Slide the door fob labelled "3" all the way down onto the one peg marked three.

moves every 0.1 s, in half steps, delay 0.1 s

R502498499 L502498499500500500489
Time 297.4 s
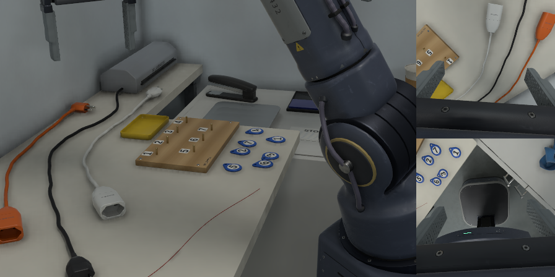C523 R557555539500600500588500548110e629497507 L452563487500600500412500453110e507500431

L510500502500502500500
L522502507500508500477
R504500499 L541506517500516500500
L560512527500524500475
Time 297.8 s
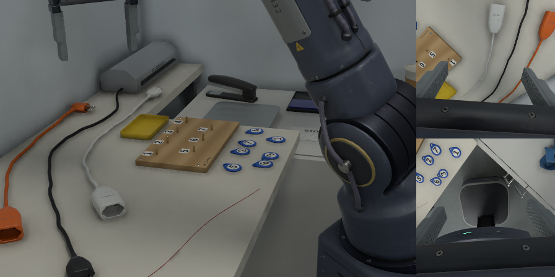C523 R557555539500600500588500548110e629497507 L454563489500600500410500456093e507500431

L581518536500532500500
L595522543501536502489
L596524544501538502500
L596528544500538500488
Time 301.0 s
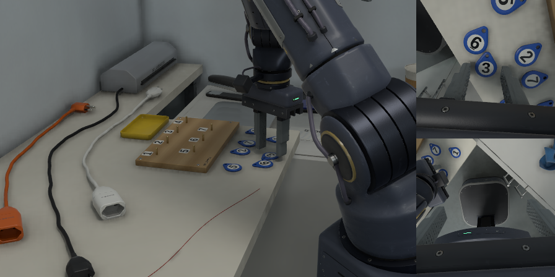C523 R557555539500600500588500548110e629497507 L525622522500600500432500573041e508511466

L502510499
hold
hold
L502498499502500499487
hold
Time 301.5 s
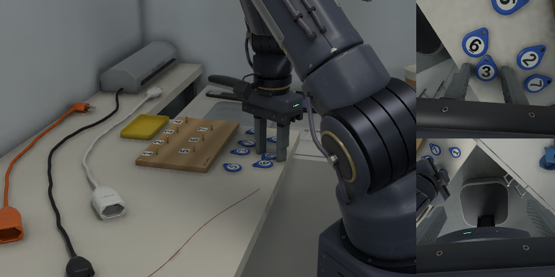C523 R557555539500600500588500548110e629497507 L525624522499600500432500573041e508512467

hold
hold
hold
hold
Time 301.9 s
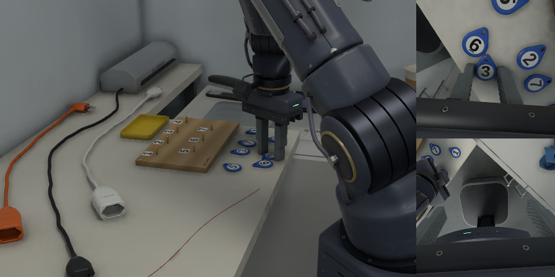C523 R557555539500600500588500548110e629497507 L525624523500600501432500573031e508512467

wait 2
L502488499500500500509
L500474500
L494456502500508500500
L487446506498518501500
L475450514500528500500
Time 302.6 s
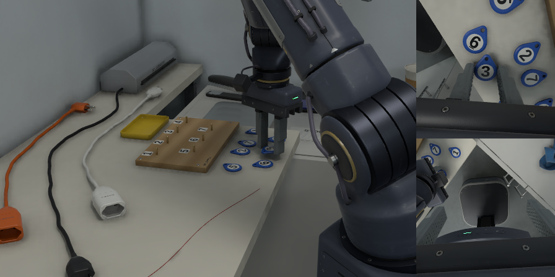C523 R557555539500600500588500548110e629497507 L524619523500600500433500574031e508510464

L463464521500534500500
L454478526500538500500
L453490528498536501500
L451496529500536500500
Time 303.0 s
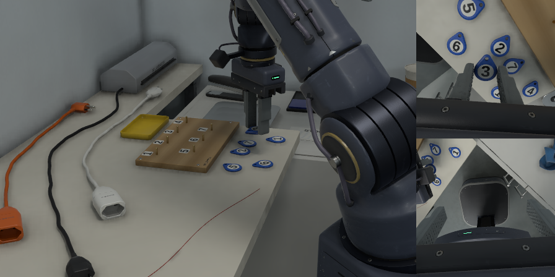C523 R557555539500600500588500548110e629497507 L517611527500600500452500588031e505511462

L450500530500538500500
L450500530501538502500
L451500529501536502500
L451500529500536500500
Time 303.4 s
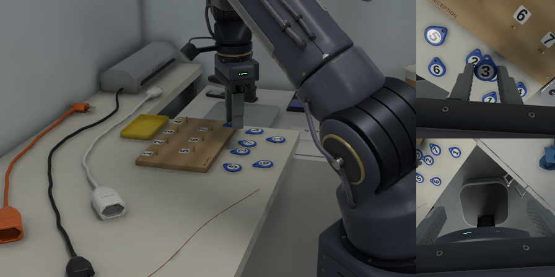C523 R557555539500600500588500548110e629497507 L506611533500600500477500597031e500516464

L450500530500538500500
L450502530500538500500
L451502529501536502500
L453506528501534502500
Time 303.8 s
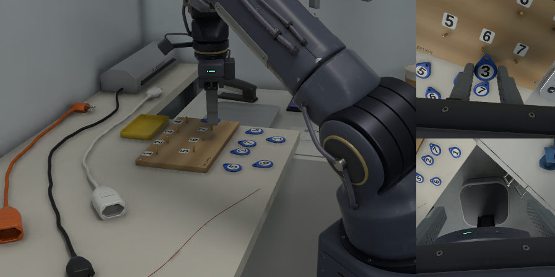C523 R557555539500600500588500548110e629497507 L494612541500600500507500600031e495524468

L453510528501534502500
L463514524500524500500
L475512517500512500500
L490506506
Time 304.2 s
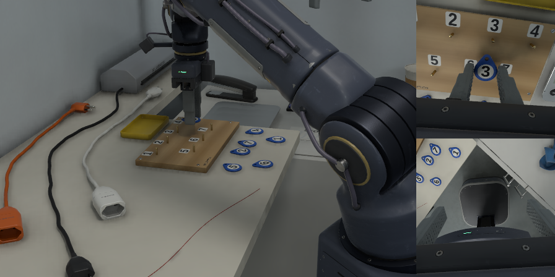C523 R557555539500600500588500548110e629497507 L486614546500600500526500597031e493530471

L497502500
hold
hold
L497498503500500500490
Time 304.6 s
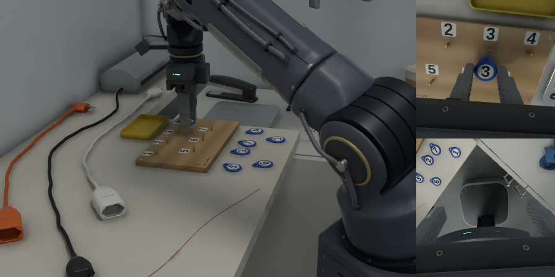C523 R557555539500600500588500548110e629497507 L484615546500600500527500596031e492531472

L494500505
L495504504
L497506503
L498502501501500502500
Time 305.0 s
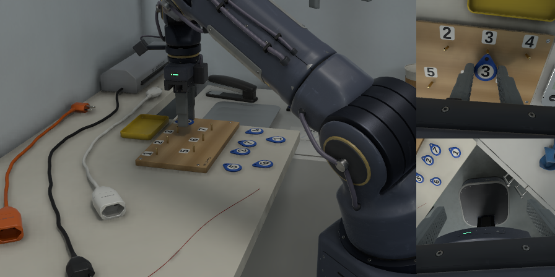C523 R557555539500600500588500548110e629497507 L483616547500600499527501596031e492533473

L500500500
hold
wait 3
L502500499
L502504499499500498500
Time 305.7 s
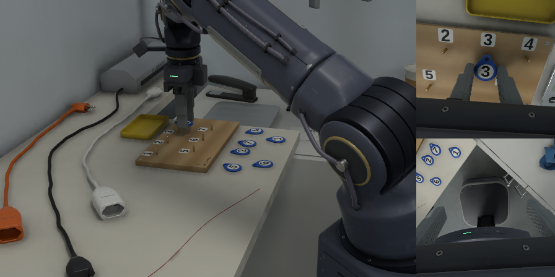C523 R557555539500600500588500548110e629497507 L483616548500600500527500596031e492533474

L502508499
L502510499
L503512497
L503512497
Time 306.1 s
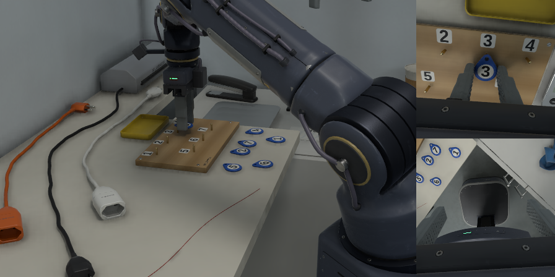C523 R557555539500600500588500548110e629497507 L483618548500600499527501596031e492534474

L502512499e493512501
L502512499
hold
hold
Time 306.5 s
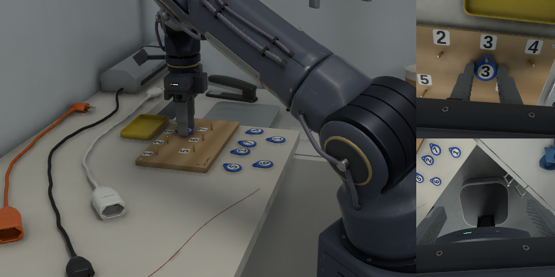C523 R557555539500600500588500548110e629496507 L483621548500600499527501596031e491536474

hold
L502498499500500500511
hold
hold
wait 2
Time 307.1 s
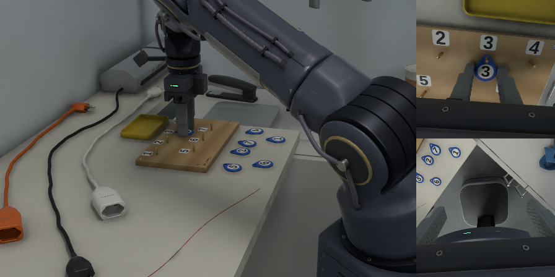C523 R557555539500600500588500548110e629496507 L483621548500600499527501596037e491536474

hold
L502492499
L502482499
L502462499
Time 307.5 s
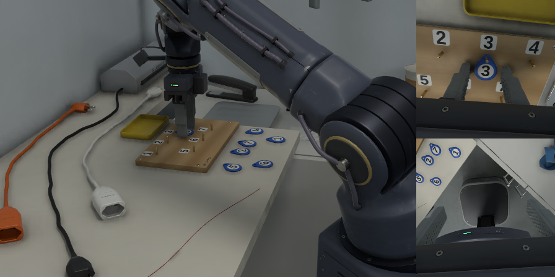C523 R557555539500600500588500548110e629496507 L483620548500600499527501596042e491536474

L502438499
L502424499
L502418499
L502430499
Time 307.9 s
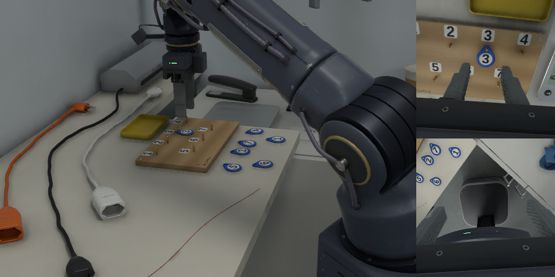C523 R557555539500600500588500548110e629496507 L483608548500600499527501596042e492531472

L502448499
L503470497
hold
hold
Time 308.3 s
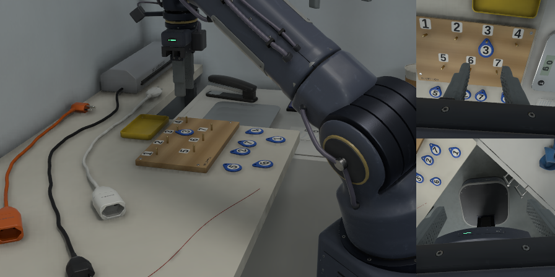C523 R557555539500600500588500548110e629496507 L483598548500600499527501596042e494527471

hold
hold
L502498499
hold
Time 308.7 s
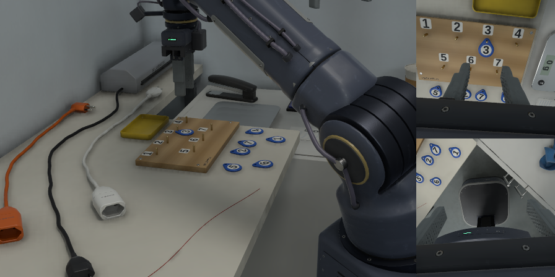C523 R557555539500600500588500548110e629496507 L483598548500600499527501596042e494527471

hold
hold
hold
hold
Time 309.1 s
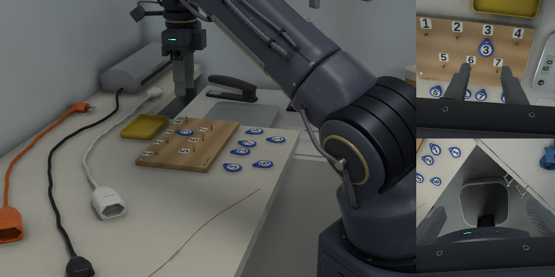C523 R557555539500600500588500548110e629496507 L483598548500600499527501596042e494527471

done
